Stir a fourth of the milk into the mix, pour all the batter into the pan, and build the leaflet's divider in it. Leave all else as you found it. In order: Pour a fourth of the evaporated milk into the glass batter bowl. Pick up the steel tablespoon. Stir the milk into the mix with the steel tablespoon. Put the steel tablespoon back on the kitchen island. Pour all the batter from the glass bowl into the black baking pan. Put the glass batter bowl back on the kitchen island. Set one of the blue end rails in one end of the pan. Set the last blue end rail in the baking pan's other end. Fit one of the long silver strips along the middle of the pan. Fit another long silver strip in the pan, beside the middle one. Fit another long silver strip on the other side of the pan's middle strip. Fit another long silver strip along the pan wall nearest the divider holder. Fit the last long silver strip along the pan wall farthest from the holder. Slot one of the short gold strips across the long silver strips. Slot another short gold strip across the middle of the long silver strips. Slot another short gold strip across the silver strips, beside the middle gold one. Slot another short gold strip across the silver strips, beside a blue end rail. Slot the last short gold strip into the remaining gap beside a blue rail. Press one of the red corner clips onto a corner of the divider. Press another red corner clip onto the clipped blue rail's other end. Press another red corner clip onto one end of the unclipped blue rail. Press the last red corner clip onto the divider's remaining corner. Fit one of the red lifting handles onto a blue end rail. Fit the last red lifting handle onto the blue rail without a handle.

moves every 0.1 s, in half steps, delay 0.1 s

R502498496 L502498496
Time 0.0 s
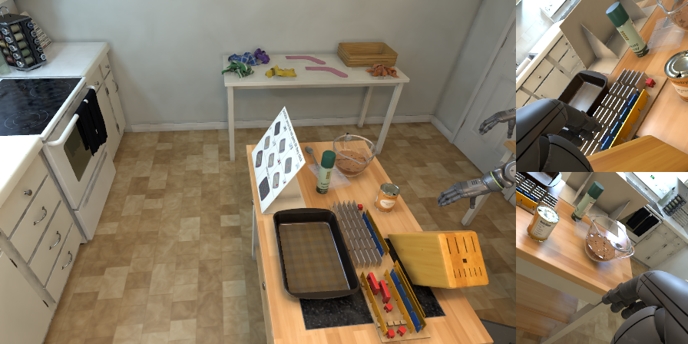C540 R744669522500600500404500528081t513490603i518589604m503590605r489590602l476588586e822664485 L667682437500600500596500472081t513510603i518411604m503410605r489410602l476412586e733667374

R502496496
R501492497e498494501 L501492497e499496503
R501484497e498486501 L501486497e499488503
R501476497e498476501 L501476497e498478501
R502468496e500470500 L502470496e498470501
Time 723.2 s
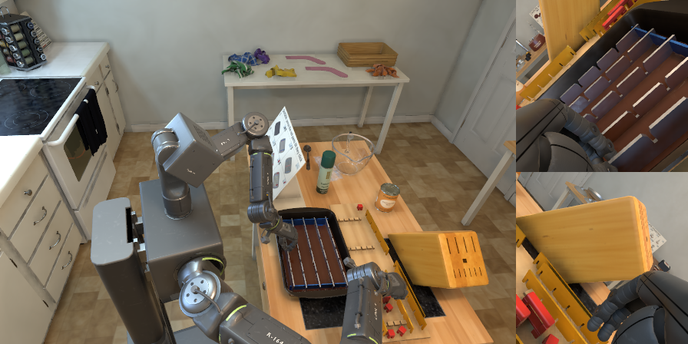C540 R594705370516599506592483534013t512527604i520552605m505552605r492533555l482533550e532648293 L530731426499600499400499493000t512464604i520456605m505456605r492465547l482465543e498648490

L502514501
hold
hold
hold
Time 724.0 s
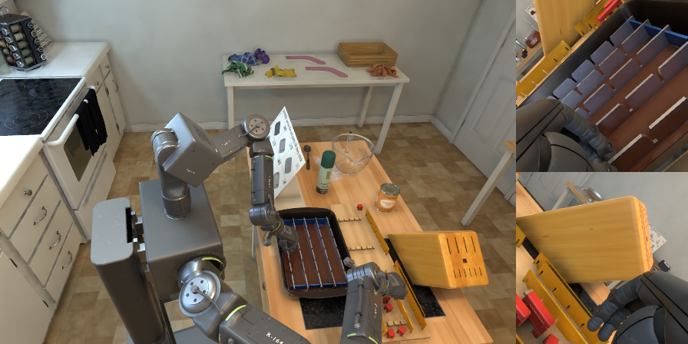C540 R594705370516599506592483534013t512527604i520552605m505552605r492533555l482533550e532648293 L531733426498600499400498493000t512464604i520456605m505456605r492465547l482465543e499650490

Lt502485494i498508497m499508496
Lt500501500i500499500m500499500r500501500
Lt500501500r500501500
Lt500501500i500498500m500498500
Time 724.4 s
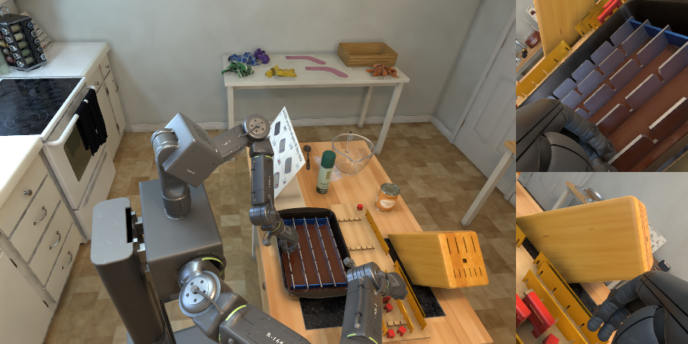C540 R594705370516599506592483534013t512527604i520552605m505552605r492533555l482533550e532648293 L531733426498600499400498493000t512466604i521455606m505455605r492464547l482465543e499650490

Lt500501500i500498500m500498500
Lt500503500i500496500m500496500
Lt500504500
Lm500498500
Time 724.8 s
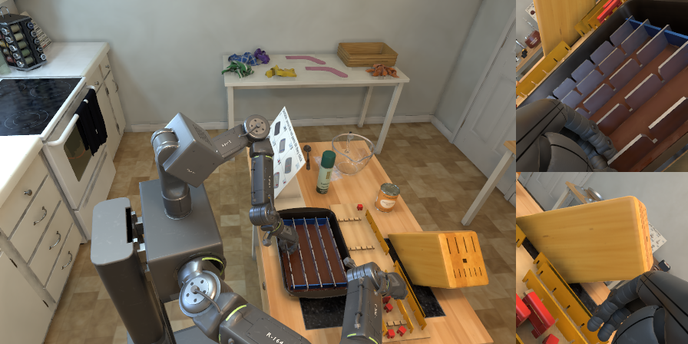C540 R594705370516599506592483534013t512527604i520552605m505552605r492533555l482533550e532648293 L531734426498600499400498493003t512468604i521452606m505452605r492465547l482465543e499650490

Lr500500502l500501502
hold
hold
L497486501t500503500r500500501
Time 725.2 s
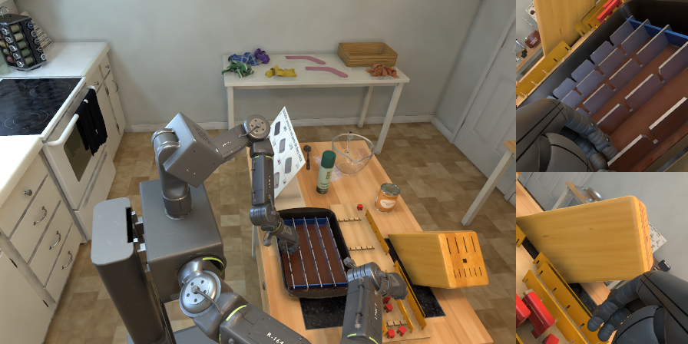C540 R594705370516599506592483534013t512527604i520552605m505552605r492533555l482533550e532648293 L531734426498600499400498493007t512470604i521450606m505450605r492465549l481466544e499650490

L497470501
L502442501t501503500e485454504
R497502503500502500500t500502500i500498500m500497500 L505418504t501500500r500500502l501501502e474434510
R501524513499516502500t501504499i500499500m500497499 L507402514500502500500r500502503l501501503e458424516
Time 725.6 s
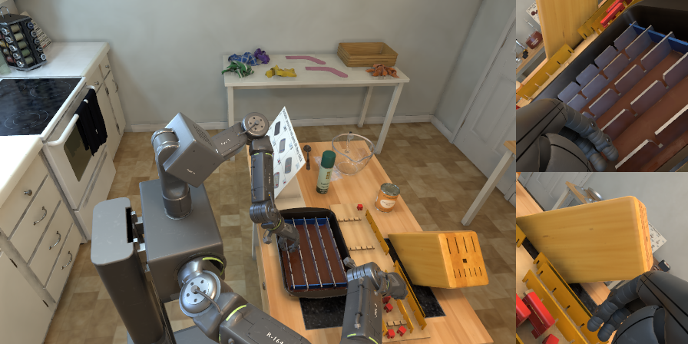C540 R594705370516599506592483534013t512527604i520552605m505552605r492533555l482533550e532648293 L531729426498600499400498493010t512472604i521450606m505450605r492465549l481466545e498647490

R502550525499530502500t502517494i499493498m499491496r500501499l501500499 L505396528r500502503l500500503e439424529
R504574535497538503500t500501500i500499500m500499500r500500501l501500500 L498400554499506497500i499500500r500501503l500500502e412436550
R504582535497538503500t501511496i499494498m500494498r500500499l500500499 L491406577500508496500e388454568
R501584527499528502500t499492503i501502501m501503502r500500501l500500501 L487414597500510496500r500499503l501501502e367470576
